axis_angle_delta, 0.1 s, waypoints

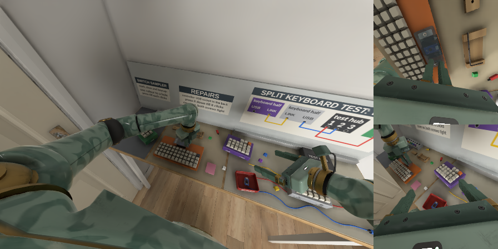R 423 -178 174, 51 64 -58, 78 -62 0, 110. L 473 157 50, 0 0 -100, 86 -51 0, 13. Base. Head 21 47. Camera 116 28 599, 64 24 -73, 36 -93 0

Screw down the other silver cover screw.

right position: 0.0 0.0 0.0; rotation: -0.41 -0.91 0.02 0.1
left position: 0.0 0.0 0.1; rotation: 0.00 0.00 1.00 15.0; gripper: 1.2
base: 0.0 0.0 0.0
head: -0.1 0.0
